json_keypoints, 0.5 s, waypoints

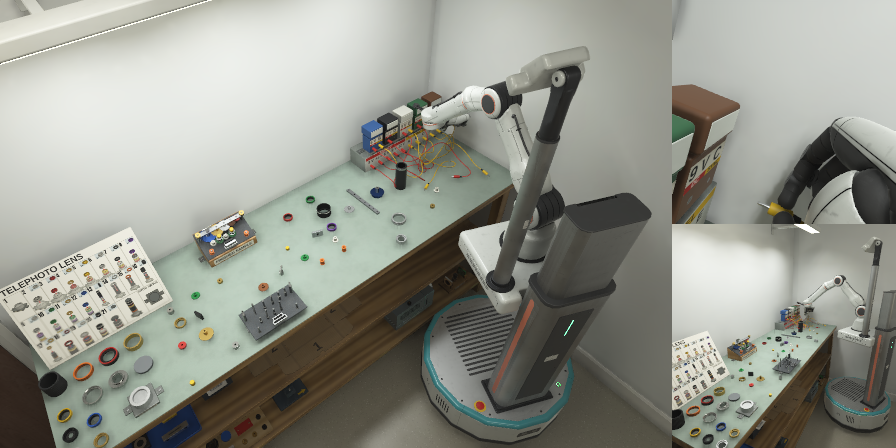R 798 -43 936, 41 -23 -88, 33 -86 38, 0, tips 24 53 154, 27 78 156, 9 64 89, -15 61 80, -31 59 72. Base. Camera -786 791 2110, 69 -11 -72, -23 -97 -7
{"arm": {"points": [748.3, -14.7, 1041.3, 794.5, -34.0, 931.8, 801.0, -51.3, 939.4], "thumb": [23.7, 53.3, 154.1], "index": [26.6, 78.0, 156.3], "middle": [8.9, 64.0, 89.0], "ring": [-14.7, 61.1, 79.6], "little": [-31.1, 59.4, 72.2]}, "base": [0.0, 0.0, 0.000]}

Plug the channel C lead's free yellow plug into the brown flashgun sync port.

{"arm": {"points": [764.7, -20.9, 1029.6, 812.1, -39.3, 920.4, 819.2, -56.3, 928.2], "thumb": [25.7, 62.3, 150.1], "index": [27.7, 68.9, 152.3], "middle": [8.9, 64.1, 89.0], "ring": [-15.1, 61.6, 79.2], "little": [-30.4, 59.3, 72.2]}}
